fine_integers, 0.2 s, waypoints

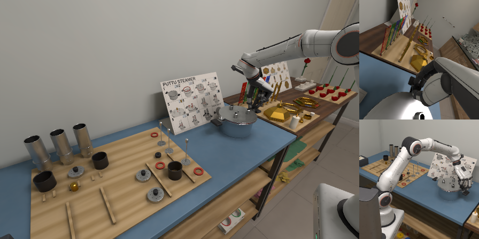R 517 -486 134, 2 0 -100, -56 -83 -1, 18, tips 22 48 176, 34 87 177, 9 86 177, -14 61 79, -31 60 72. Base. Camera 383 532 571, 46 -73 -50, -84 -54 2
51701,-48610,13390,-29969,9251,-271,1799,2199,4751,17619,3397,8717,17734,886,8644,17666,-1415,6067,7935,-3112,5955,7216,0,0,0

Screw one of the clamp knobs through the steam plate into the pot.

51788,-48712,13458,-27940,14331,-65,318,2408,6177,17193,3233,7857,17469,859,8126,17476,-1462,6033,7928,-3024,5874,7219,0,0,1
